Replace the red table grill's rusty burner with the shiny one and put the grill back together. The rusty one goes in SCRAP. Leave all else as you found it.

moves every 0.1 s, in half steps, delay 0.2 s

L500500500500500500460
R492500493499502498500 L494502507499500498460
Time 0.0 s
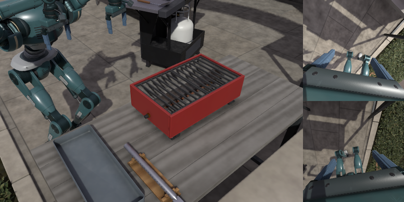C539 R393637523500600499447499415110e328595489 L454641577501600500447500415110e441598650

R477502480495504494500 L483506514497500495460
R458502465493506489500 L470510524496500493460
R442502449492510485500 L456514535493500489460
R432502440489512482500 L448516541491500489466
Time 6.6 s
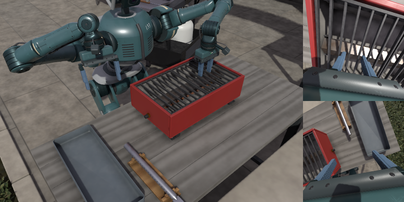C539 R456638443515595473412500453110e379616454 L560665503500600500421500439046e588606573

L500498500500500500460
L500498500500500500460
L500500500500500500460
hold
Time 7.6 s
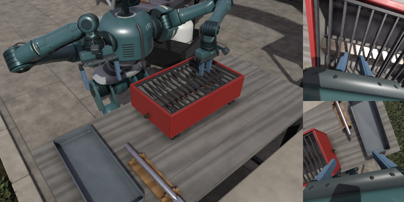C539 R456638443515595473412500453110e380616454 L560663503500600500421500439033e588605573

L540450539
L561474560e510514572
L574490573e510526584
L577494576e506532583
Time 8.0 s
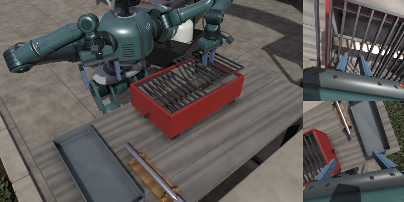C539 R455638443515595473412500453110e379616454 L566653509500600500421500439033e589605583

L576496575e503538580
L575498577e498538575
L575498577e494538569
L577500576e492538562
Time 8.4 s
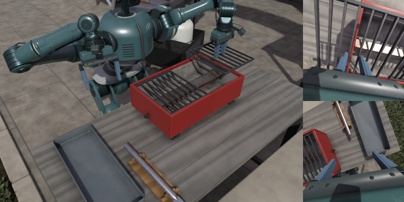C539 R456638443515595473412500453110e379616454 L583653526500600500421500439033e589614601

L574512573e490538555
L569530569
L557556555
L540580539
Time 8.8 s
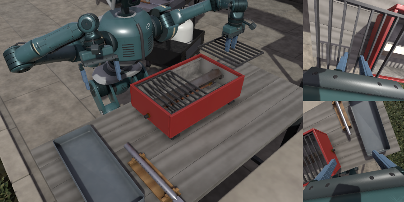C539 R456638443515595473412500453110e379617454 L599655542500600499421500439033e587623615

L521596521
L508600509
L501600502502500501500
L498596501
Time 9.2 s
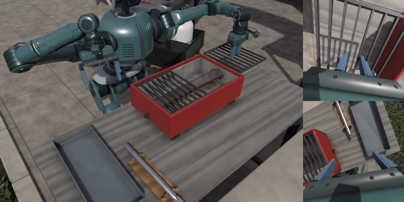C539 R456638443515595473412500453110e380616454 L606671549500600499421500439033e585630620

L498576501
L499554502
L500534500
L498520499
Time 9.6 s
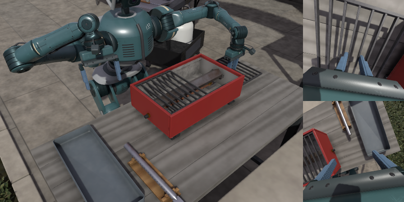C539 R456638443515595473412500453110e380616454 L607694549499600500421500439033e585634621

L498506499
hold
hold
L500502500500500500513
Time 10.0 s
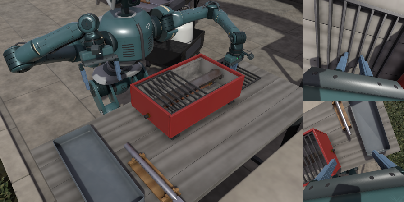C539 R456638443515595473412500453110e380616454 L607698549500600500421500439033e585634621

hold
hold
hold
L498490499
L498468499
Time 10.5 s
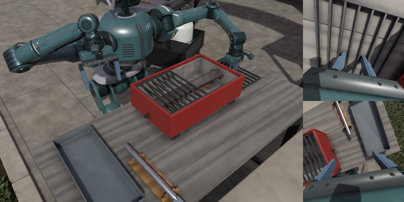C539 R456638443515595473412500453110e380616454 L607698549500600500421500439046e585634620

L495442494
L489418488499500498500
L484404483e503478490
L480398482498500499500e504470487
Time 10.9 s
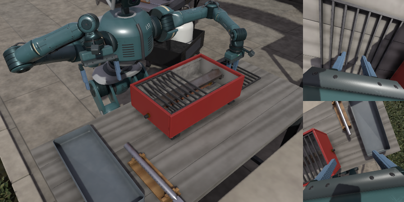C539 R456638443515595473412500453110e380616454 L606691549500600500421500439046e585633621

L478398477496500499500
L473402473497500497500
L462410461497500497500
L447428448496500499500
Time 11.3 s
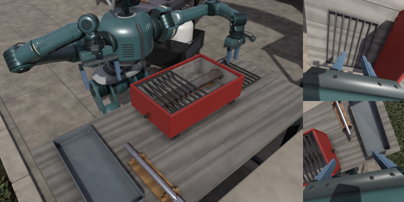C539 R456638443515595473412500453110e380617454 L601667544502600497421500439046e586626617

L435448439
L426470434498500499500e508450446
L423482431497500497500e503448440
L421488428497500497500e503454434
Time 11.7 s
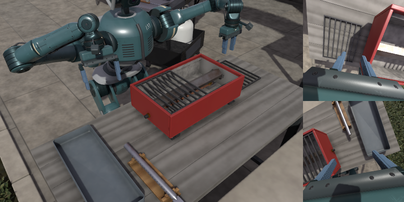C539 R456638443515595473412500453110e380616454 L591654534504600495421500439046e588619609

L421492428496500499500e499456427
L421492428496500499500e494454423
L421490428496500499500e489456419
L420490426496500499500e482458415
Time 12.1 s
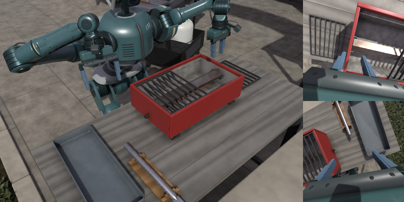C539 R456638443515595473412500453110e380616454 L572651517506600493421501439046e588606590

L421492428496500499500e475462415
L421492428496500499500e470464414
L419490428496500499500e464468412
L421490428496500499500e457472414
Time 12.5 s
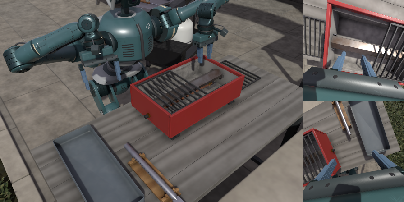C539 R456638443515595473412500453110e380616454 L554649502507599491421500439046e583597571

L421492428494502498500e452476417
L421490428e447478419
L421490430497500497500
L425492431497500497500
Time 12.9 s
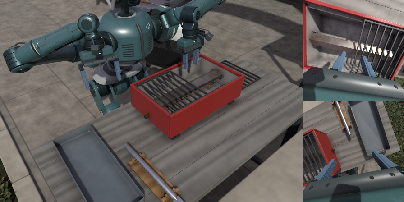C539 R456638443515595473412500453110e380616454 L537647486509599489421500439046e572591552

L436494441496500499500
L453496456
L470496474498500499500
hold
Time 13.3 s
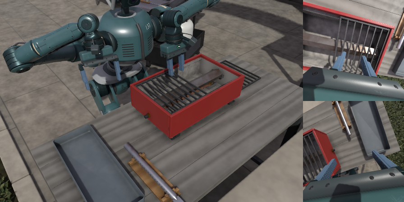C539 R455638443515595473412500453110e379616454 L521645473510599487421500439046e561590538

L499498498
hold
hold
hold
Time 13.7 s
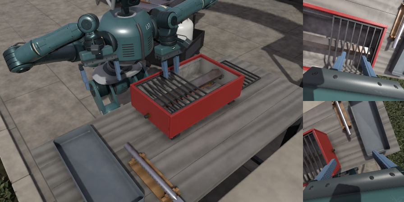C539 R456638443515595473412500453110e379616454 L519645470510599487421500439046e559590537

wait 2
L499520502505500504500
L499540504510500507500
L499556504514500510500e509528484
L496564505517500513500e510534482
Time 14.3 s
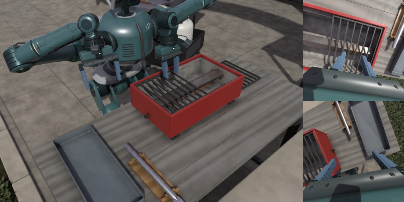C539 R455638443515595473412500453110e379616455 L519647471509599489421500439046e560592536

L496560505514500510500
L499550502507500506500
L499540502503500503500
L500530500
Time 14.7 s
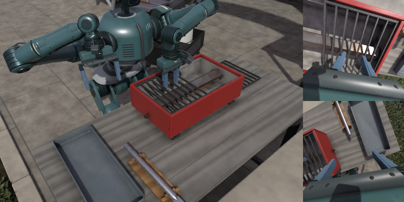C539 R456638443515595473412500453110e380617454 L518660471501600499421500439046e562599532

L500518500
hold
hold
hold
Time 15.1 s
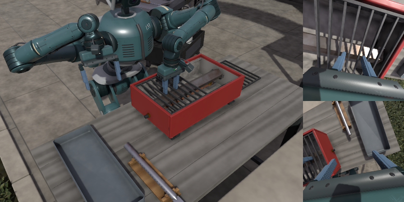C539 R456638443515595473412500453110e380617454 L518665471500600500421500439046e563601531

L500498500500500500460
L500498500500500500460
L500500500500500500460
hold
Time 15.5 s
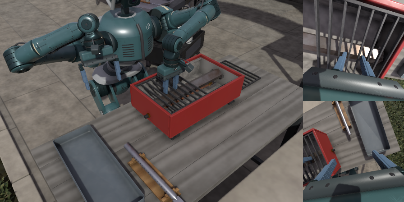C539 R456638443515595473412500453110e380617454 L518665472500600500421500439037e563601531

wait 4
L500482500
L502460501
L509440505
L518434516
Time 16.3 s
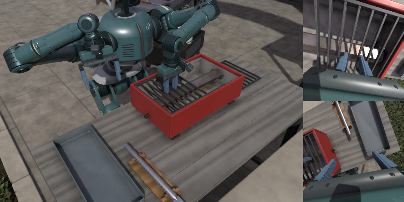C539 R456638443515595473412500453110e380617454 L518665472500600500421500439033e563601531

L543452538e531476549
L566474559e552486570
L579490570e561498581
L581494572e558506584
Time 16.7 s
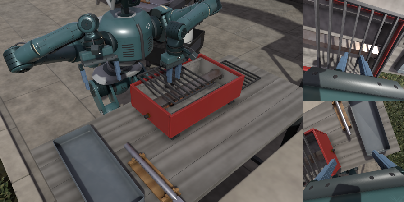C539 R455638443515595473412500453110e380616454 L523653476500600500421500439033e566596538

L582496573e553510587
L582496573e548514590
L582496573e541518592
L581496572e535522592
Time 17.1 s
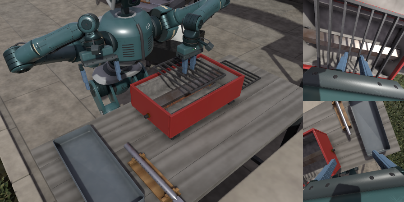C539 R456638443515595473412500453110e380617454 L541653491500600500421500439033e579597556

L581496572e529526592
L582496573e522530592
L582496573e517534591
L582496573e511536587
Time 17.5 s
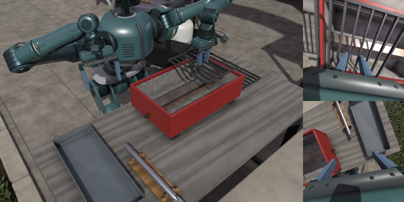C539 R456638443515595473412500453110e379616454 L559653507500600500421500439033e587602576

L582496573e505536581
L582496573e500538577
L582496573e496538570
L582498573e493540565
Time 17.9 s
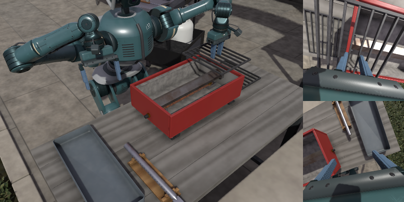C539 R456638443515595473412500453110e379616454 L576653523500600500421500439033e590611596

L582504573e490540560
L579518570e488538553
L568542560
L555568548
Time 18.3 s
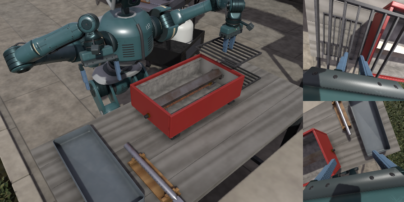C539 R456638443515595473412500453110e380617454 L596654540500600500421500439033e587622613

L535588529
L516598515
L505602506
L499600502
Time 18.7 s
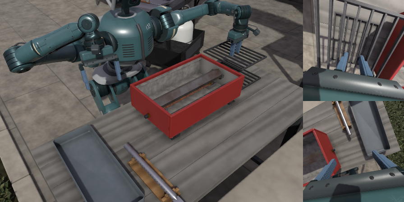C539 R456638443515595473412500453110e380617454 L607671549500600499421500439033e585631620

L498580499
L498556499
L500534500
L500520500
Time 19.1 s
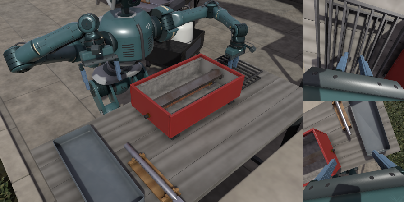C539 R456638443515595473412500453110e380617454 L607691549500600500421500439033e585634621

L500508500
hold
hold
L498500499502500501513
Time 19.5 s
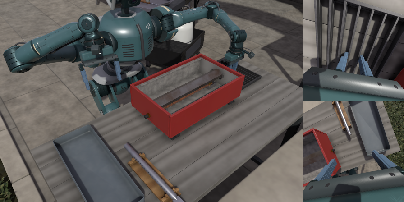C539 R456638443515595473412500453110e380617454 L607696549500600500421500439033e585634621

hold
hold
L502502501500500500500
L500490500
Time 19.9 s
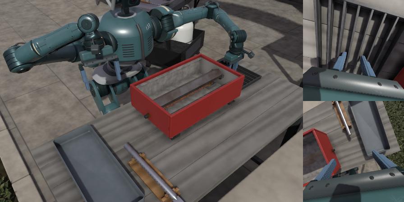C539 R456638443515595473412500453110e380617454 L607696549500600500421500439046e585634620

L498470499500498500500
L495446494500490500500
L488426490500478500500
L484412485500468500500e503476489
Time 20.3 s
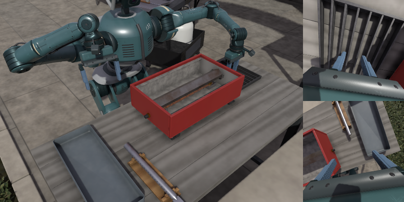C539 R456638443515595473412500453110e380617454 L606690549500600500423500436046e585633621

L482408482500464500500e505466483
L481408480500464500500e509470478
L477416479502464501500e508468473
L471428472501464502500e509466469
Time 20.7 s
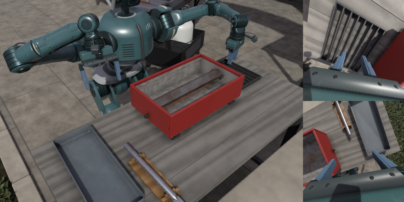C539 R456638443515595473412500453110e380616454 L603672546500600500439500421046e586629619

L463436464500464500500e508464465
L454450457500464500500
L448464451500464500500
L440478444500462500500
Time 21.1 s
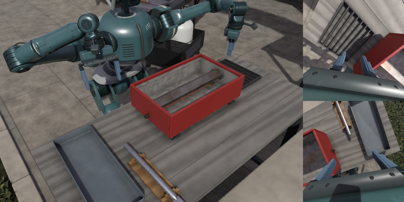C539 R456638443515595473412500453110e380616454 L595656538500600500465500406046e588620610

L433488438500462500500
L430494435500464500500e501456440
L428496434500464500500e496454436
L428496434500462500500e494458431
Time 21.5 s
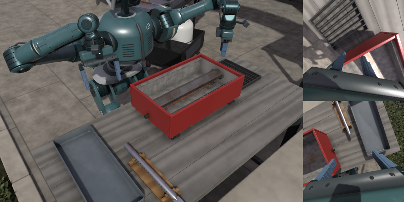C539 R456638443515595473412500453110e380616454 L580653525500600500492500400046e589611598

L430496435499462502500e490462428
L430496433498464501500e485460426
L428496432498464499500
L428496434500464500500
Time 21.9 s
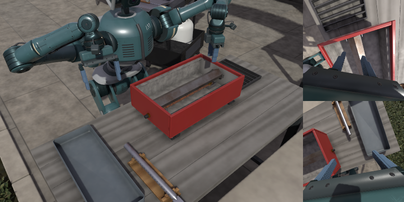C539 R456638443515595473412500453110e380616454 L565652511500600500520500402046e587602582

L428496434499462502500
L432494436498464499500
L433494438498466499500e459468429
L441496447500470500500e460474440
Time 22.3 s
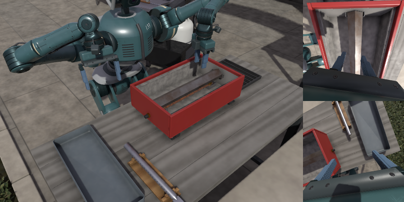C539 R456638443515595473412500453110e380616454 L549651496500600500546500411046e580595564

L458498460500478500500e470484455
L474500475499486502500e482492476
L490500491e494498492
hold
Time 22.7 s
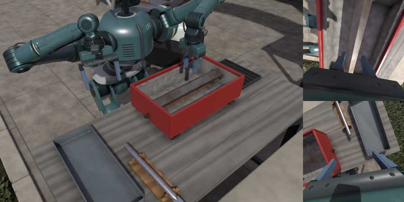C539 R455638443515595473412500453110e379616454 L540650488500600501560500420046e574591555

hold
hold
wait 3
L500518500500500500528
L500538500
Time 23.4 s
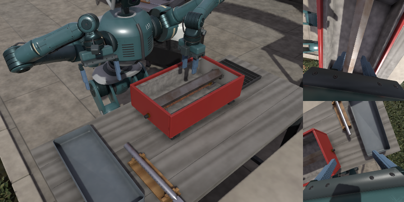C539 R456638443515595473412500453110e379616454 L539650487500600500561500421046e573591554

L500554500
L500562500
L500560500
L500552500
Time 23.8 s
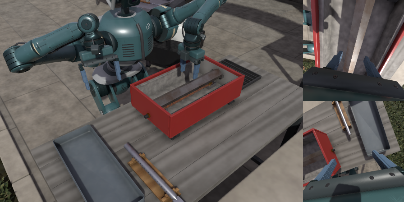C539 R456638443515595473412500453110e379616454 L539659487500600500561500421074e575595552

L500546500
L500540500e500508492
L500536500
L500530500499500498500
